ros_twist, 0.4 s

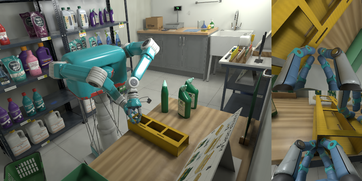R 467 15 28, 96 7 -28, -13 -75 -64, 0, tips 0 -6 122, 8 0 123, 0 7 123, -8 0 123. L 539 -73 80, 47 -34 -81, 88 23 42, 15, tips 0 12 123, 13 0 123, 0 -16 124, -12 0 123. Base. Camera 1184 -543 666, -71 54 -44, 63 77 -8

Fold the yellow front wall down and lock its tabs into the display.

right_twist: {linear: {x: -0.001, y: -0.003, z: -0.002}, angular: {x: 0.00, y: 0.00, z: 0.00}}
right_gripper: {position: 0.000}
right_thumb: {thumb_x: 0.000, thumb_y: 0.000, thumb_z: 0.000}
right_index: {index_x: 0.000, index_y: 0.000, index_z: 0.000}
right_middle: {middle_x: 0.000, middle_y: 0.000, middle_z: 0.000}
right_ring: {ring_x: 0.000, ring_y: 0.000, ring_z: 0.000}
left_twist: {linear: {x: 0.000, y: -0.003, z: -0.002}, angular: {x: 0.00, y: 0.00, z: 0.00}}
left_gripper: {position: 0.023}
left_thumb: {thumb_x: 0.000, thumb_y: 0.000, thumb_z: 0.000}
left_index: {index_x: 0.000, index_y: 0.000, index_z: 0.000}
left_middle: {middle_x: 0.000, middle_y: 0.009, middle_z: 0.000}
left_ring: {ring_x: 0.000, ring_y: 0.000, ring_z: 0.000}
cmd_vel: {linear: {x: 0.000, y: 0.000}, angular: {z: 0.000}}
